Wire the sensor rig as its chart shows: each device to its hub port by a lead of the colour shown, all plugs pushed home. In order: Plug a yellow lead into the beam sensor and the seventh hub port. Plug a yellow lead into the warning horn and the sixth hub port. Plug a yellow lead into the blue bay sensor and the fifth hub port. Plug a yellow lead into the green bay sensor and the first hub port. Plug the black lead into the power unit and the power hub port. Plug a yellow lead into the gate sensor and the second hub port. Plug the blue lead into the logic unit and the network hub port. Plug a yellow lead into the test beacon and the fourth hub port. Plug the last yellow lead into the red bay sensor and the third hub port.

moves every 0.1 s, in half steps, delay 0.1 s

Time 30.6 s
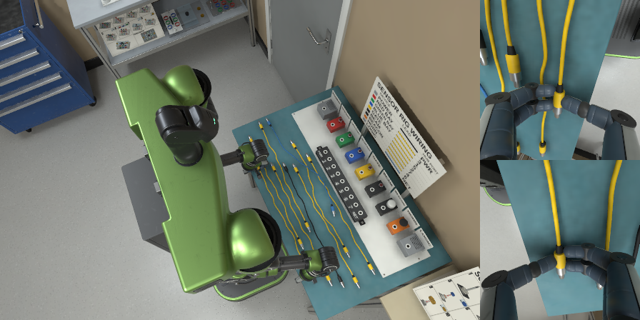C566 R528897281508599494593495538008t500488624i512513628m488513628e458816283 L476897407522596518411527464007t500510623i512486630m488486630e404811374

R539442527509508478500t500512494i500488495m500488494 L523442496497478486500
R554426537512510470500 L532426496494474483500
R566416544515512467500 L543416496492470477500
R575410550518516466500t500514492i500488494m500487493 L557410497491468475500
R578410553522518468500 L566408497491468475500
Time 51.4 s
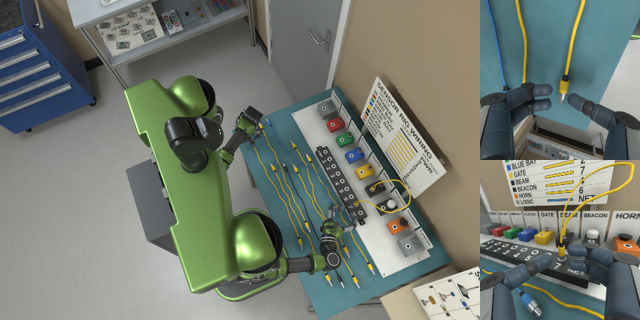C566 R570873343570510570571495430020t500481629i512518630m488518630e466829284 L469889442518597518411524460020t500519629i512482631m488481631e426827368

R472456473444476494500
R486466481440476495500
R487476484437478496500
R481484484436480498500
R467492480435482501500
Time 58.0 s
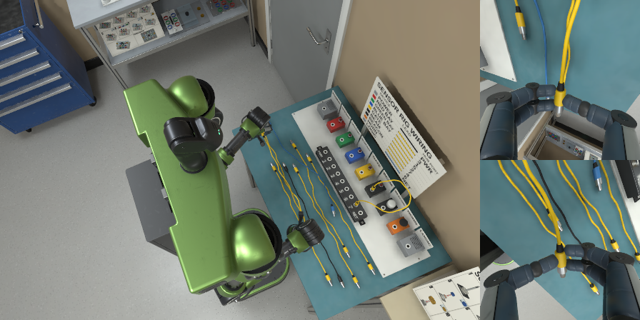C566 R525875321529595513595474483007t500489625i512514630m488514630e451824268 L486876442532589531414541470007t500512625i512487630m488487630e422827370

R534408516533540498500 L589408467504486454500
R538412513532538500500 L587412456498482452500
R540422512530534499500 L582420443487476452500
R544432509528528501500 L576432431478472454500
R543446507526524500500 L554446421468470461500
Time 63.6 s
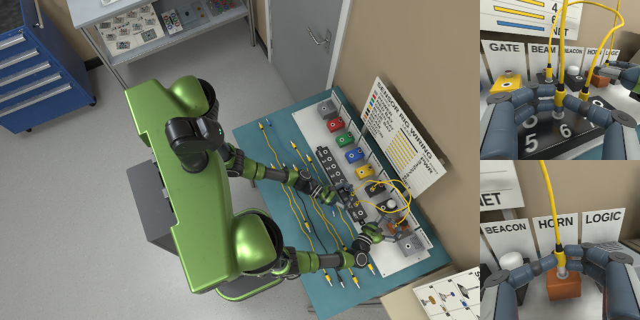C566 R620878329595506529529500404007t500489626i512513630m488513630e499828288 L581881363600508500500500400007t500512625i512487630m488487630e452829387

hold
R497504501 L498504499
R497510501 L498510499
R497514501 L498514499i500514491
R498518499 L497516501
R498518499 L499516502
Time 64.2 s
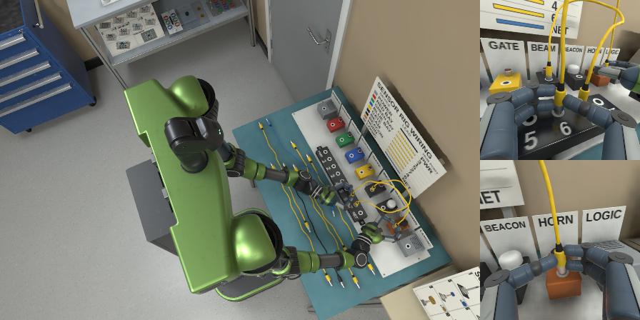C566 R620879329595506529530500404007t500489626i512513630m488513630e500828288 L581882363600508500500500400007t500511625i512487630m488487630e453829386

R498518499 L499518502
R497518501t500513490i500488493m500488493
hold
hold
L497508501
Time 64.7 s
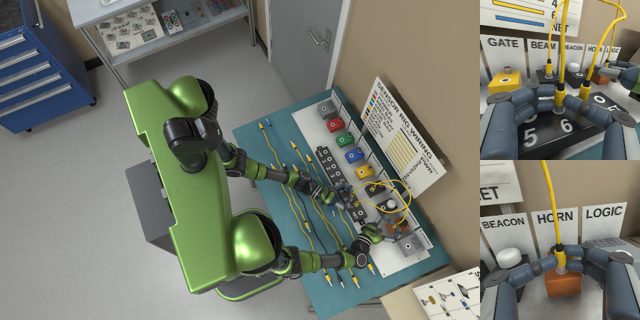C566 R620881329595506529529500404007t500489625i512513630m488513630e502828288 L581883363600508500500500400007t500512625i512487630m488487630e455829386

hold
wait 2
R496504500t500506496i500493497m500493497 L497502501t500494497i500507496m500506497
R496498500t500500501i500499500m500499500 L496496500t500500501i500501500m500501500
R488494497t500499500i500501500m500501500 L488492502t500501500i500499500m500499500
R478490495t500498500i500502500m500502500 L478490502t500502500i500498500m500498500
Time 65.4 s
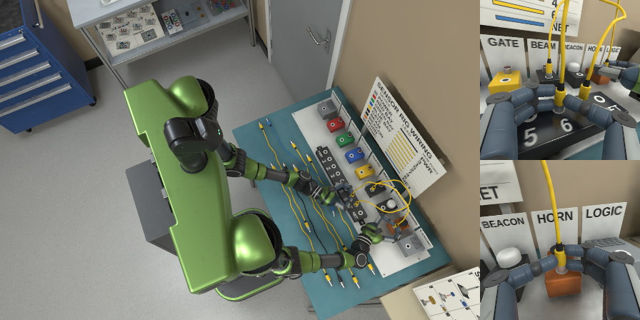C566 R620881329595506529529500404008t500489625i512514630m488514630e502828288 L580883363600508500500501400009t500512626i512486630m488486631e455829386

R463484489501500498500t500497499i500502499m500502499 L461484499t500502499i500498499m500498499
R450476486t500498500 L446476500
R436468482t500497502i500502500m500503500 L431466500t500502501i500497500m500497500
R429458478499500497500t500496503i500502500 L424456501501502498500t500503503
R421448470492496494500t500496503 L412446505503504497500t500504503i500498501
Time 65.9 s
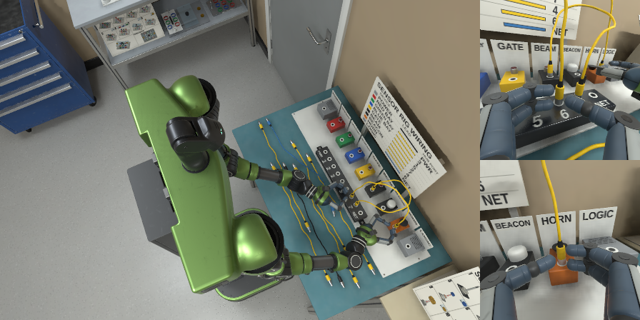C566 R613878327595506530530500404014t500485626i512517630m488517630e491830286 L573880363600508500500500400014t500515626i512484630m488484630e443830387

R417444460479492489500t500497502 L399440509509508495500m500499500
R416448453463486485500 L380442514517514496500t500502501
R418458447451482482500t500499501 L364446520525520497500t500501501
R423468445444480484500t500499501 L354454529534524501500
R428476444439480486500 L357460537541524506500
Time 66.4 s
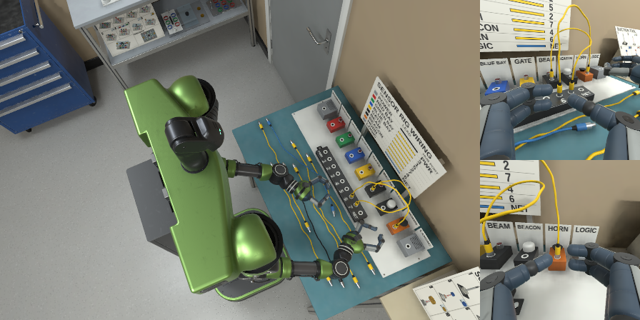C566 R596867318593505535535481408020t500481629i512518630m488518630e469830286 L551868365600507493493509401020t500519629i512482631m488482630e417828388

R436482446437482490500 L385466554549520513500
R445486449436482493500 L422474574554514520500
R458490455437480496500 L472482594559512524500
R470494462437478500500 L507490604561510529500
R478498465438476505500 L512496602560508533500
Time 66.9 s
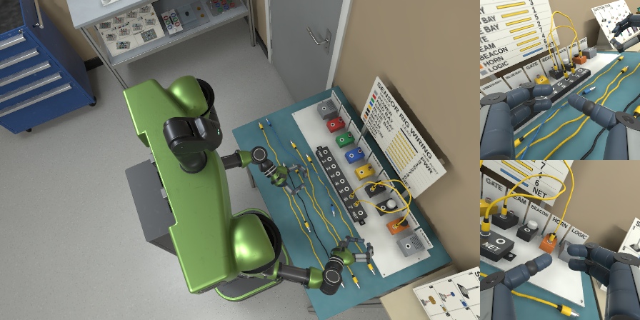C566 R582863308588516544544441432021t500481629i512518630m488518630e459827291 L528861377596521484476540412020t500519629i512482631m488482630e400821374

R477500467439476507500 L493502590558508539500
R471502465438478509500 L462506573554506543500
R464506461438478514500 L436510556549506548500
R456510458439480518500 L410514541546504551500
R453514457440482521500 L395520529545504555500
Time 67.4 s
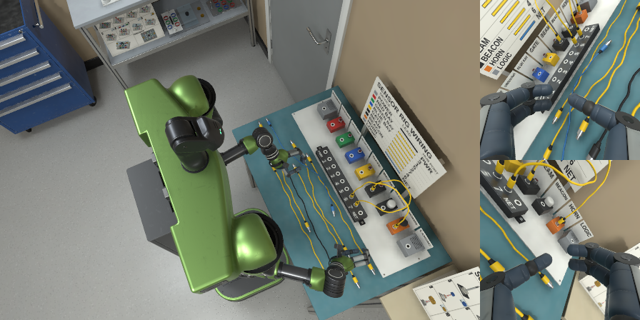C566 R576864300579541546556422473021t500481629i512518630m488518630e458827291 L525863394585552492456562435020t500519629i512482631m488482630e407823372

R451518456441482523500 L391528524542504556500
R448522457441484528500 L398538523539504557500
R443528455441484532500 L414554525539504559500
R438536455444486536500 L432570528536506560500
R431548452447490539500 L455582525529506555500
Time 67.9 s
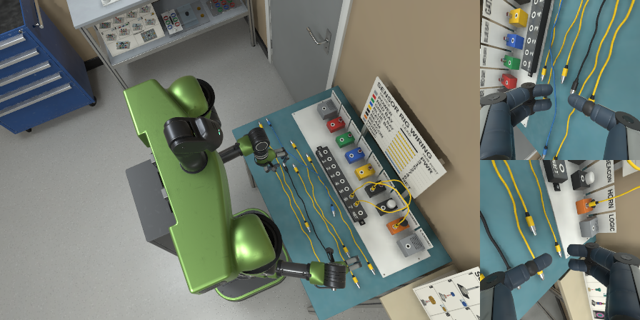C566 R565869290564571531570430514021t500481629i512518630m488518630e457827289 L503870400558581510430556455020t500519629i512482631m488482630e401821374

R425560452453492541500 L470586520519506549500
R425566456462496541500 L485578511511504537500
R431566463471500538500 L491564505505502526500
R452562474483500530500 L497540501
R474554485491500522500 L498520499500500506500
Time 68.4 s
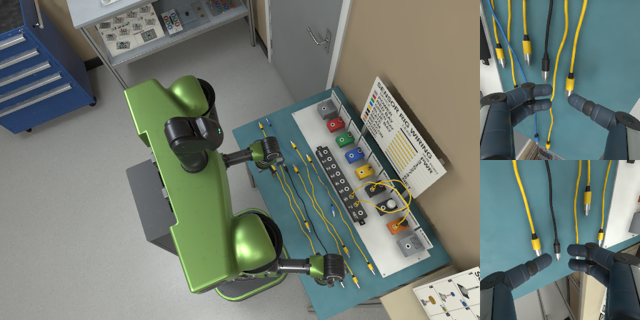C566 R550881280540591507584460536021t500481629i512518630m488518630e456827287 L495887405531593521414536465020t500519629i512482631m488482630e409825381

R490536494497500514500
hold
hold
hold
hold
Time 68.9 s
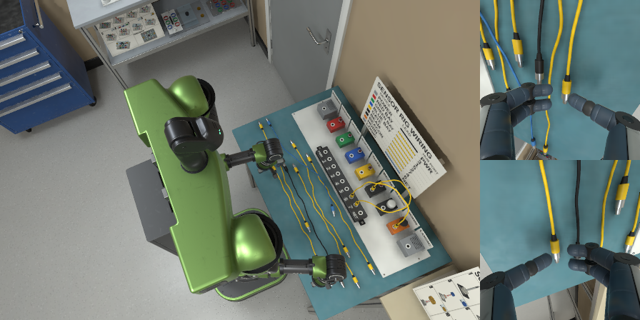C566 R546889278530595504588471537021t500481629i512518630m488518630e459828287 L495889405528594521413534465020t500519629i512482631m488482630e411826382

R497510503498502504500 L498510499498496504500
R495522507497506507500 L498522499498494506500
R496530505496506509500 L498530499497494507500
R497534503496504509500 L500532500496496509500
R497534501 L500534500497498507500
R497534501498500506500 L500534500498500506500
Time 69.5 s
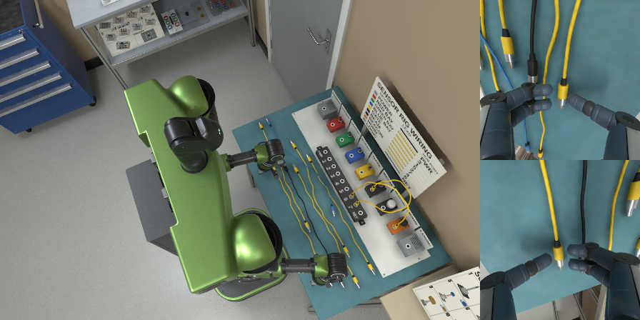C566 R545893279526597501590476535021t500481629i512518630m488518630e461828286 L495893405524595520413530462020t500519629i512482631m488482630e413827382

R498524499 L498526499498500504500
Ri500500501 Lt500503503
Rt500496504 Lt500506505
Rt500494505 Lt500508507
Rt500492506 Lt500510508
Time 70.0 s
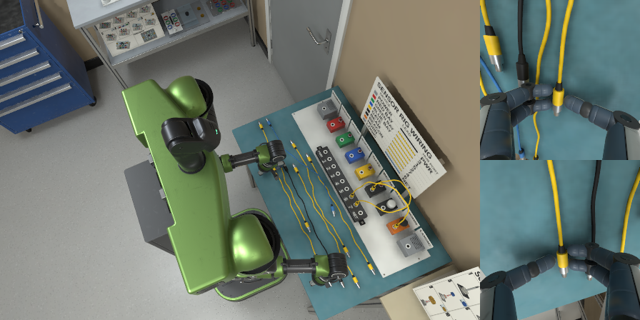C566 R544896278523597500591478536016t500485625i512518631m488518630e463828286 L494897404521596519412526461014t500513624i512482631m488482630e416827382

Rt500491507 Lt500511508
Rt500490507 Lt500513509
R502502501501500498500t500489508 Lt500514509
R498486499502500494500t500489508 Lt500515510
R499478497t500488508 Lt500516510
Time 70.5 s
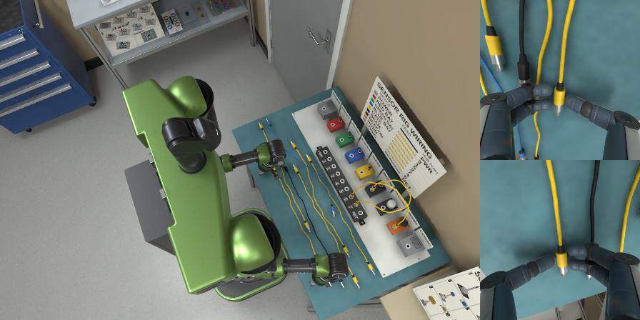C566 R545896279523597500591478536017t500484627i512518631m488518630e463828286 L494896404521596518412526461016t500515625i512482631m488482630e416827382

R503482497502500494500 Lt500516510
R508494497501500498500 Lt500517510
R507508499497500501500t500498500 Lt500518510
R506518500497500503500t500500499 Lt500518511
R504528502498500504500t500502499 Lt500519510
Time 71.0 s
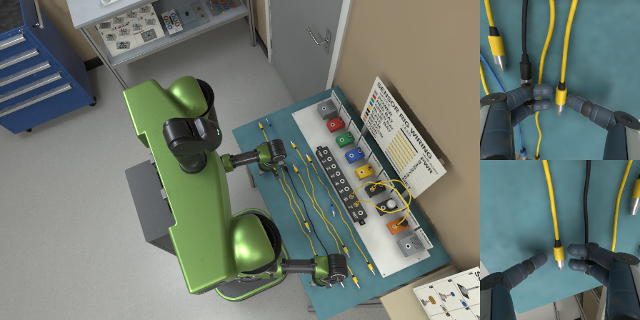C566 R545893278525597501590476535027t500474634i512518631m488518630e462828286 L495896404520596518412526461017t500516627i512482631m488482630e416827382

R504530502t500502499 Lt500519510
Rt500501501
R507520503500498500500t500499502 Lt500520509
R507516503t500497504
Rt500496505
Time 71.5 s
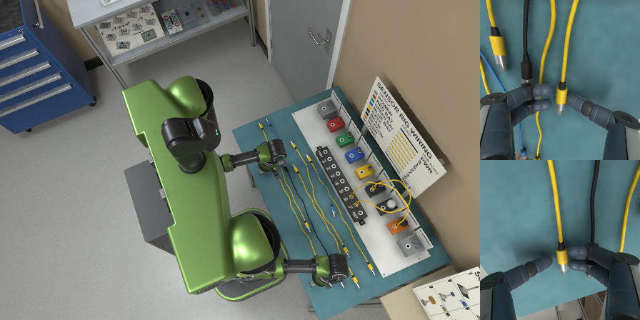C566 R545896278523597500591479536019t500482627i512518631m488518630e463828286 L495896404521596518412526461018t500517628i512482631m488482630e416827382

Lt500521509
Rt500499504i500495499m500496500 L500520500t500507507i500504500m500504500
Rt500501503m500495500 L500516500t500499503i500505500m500505500
Rt500501503i500495500 L500512500t500498502i500505500m500505500
Rt500501503i500495500m500495500 L504508502t500498502i500505500m500505500
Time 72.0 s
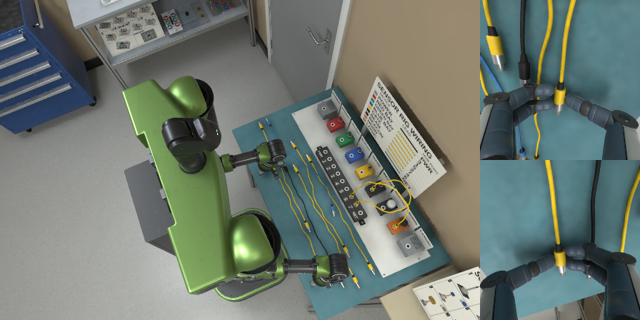C566 R545896278522597500591479536012t500486626i512515630m488515630e463829286 L494896404520596518412526461011t500513627i512485631m488485631e416827382

Rt500499502i500498499m500498499 Lt500500501i500503499m500502499
Rt500505498i500493496m500493496 Lt500494496i500508495m500507495
Rt500511493i500488492m500488492 Lt500487491i500513492m500512492
Rt500513492i500487492m500487492 Lt500486490i500514491m500513492
Ri500486492m500486493 Lt500487492i500514492m500513493
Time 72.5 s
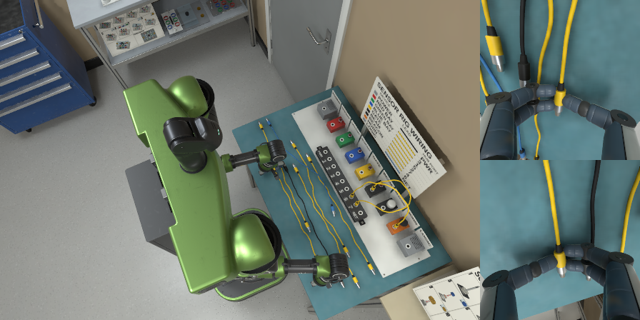C566 R545897278523597500591479536007t500489624i512513630m488513629e463829286 L495896404521596519412526461007t500511625i512487630m488487629e415827382

R502498501500502496500t500512495 L502498501499498497500
R502484505501504492500t500511495 L503486499498492495500t500488494
R504464510502506486500m500487493 L505470498496484490500
R508440516504506480500 L507454494493478484500
R515420526507508473500 L507440492491472479500
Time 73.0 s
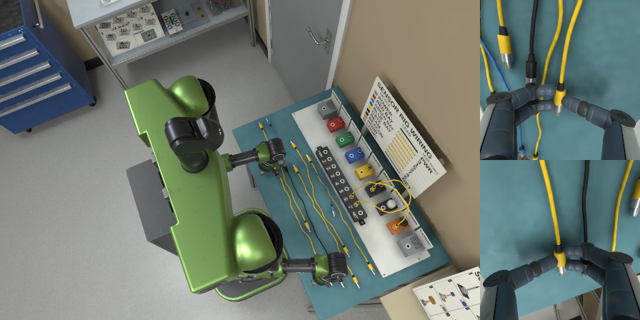C566 R546893279528596500590474534007t500489625i512513630m488513630e461828286 L496894404523596518415529456006t500510625i512487630m488487630e415827382

R530404538511508468500 L510428491488466476500
R542396552515510463500 L513420490485462474500
R549394559520514463500 L515416489483460474500
R546394566527518466500 L521414487480460475500
R540396570534522471500 L525410486480460475500
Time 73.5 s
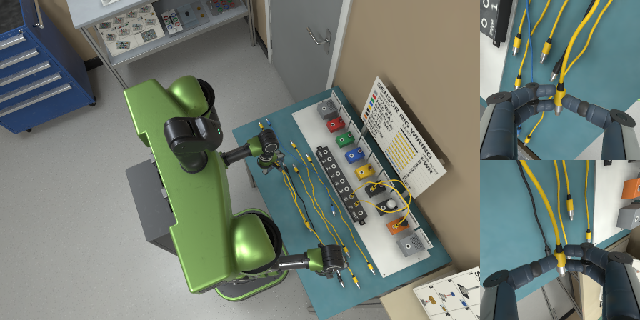C566 R554873289550586505583450523007t500489625i512513630m488513630e456827284 L499878402535592517436537433006t500510625i512487630m488487630e409825378

R529402577540526477500 L527412487478462476500
R516412578544530483500 L529416488477464478500
R501426578546532493500 L529426488478468480500
R489442575549534503500 L529436488479474483500
R479458572549532512500 L529446488480478485500
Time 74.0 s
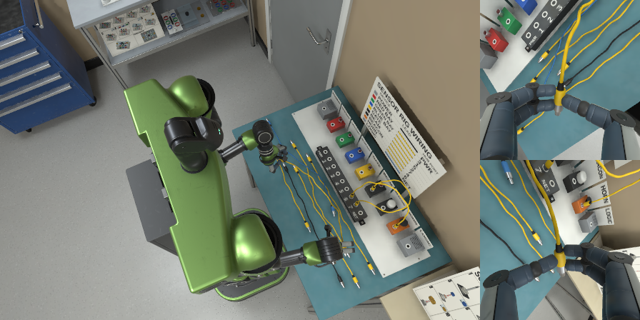C566 R559853305564575516577437489007t500489625i512513630m488513630e456827282 L505860399545588514462533413006t500510625i512487630m488487630e408824375

R473472567548532520500 L531454489481482488500
R471480566547528523500 L531462489483486489500
R475488567548526524500 L530470491484488491500
R485492569551524523500 L532476491486490492500
R496498572553524519500 L532480491485490494500
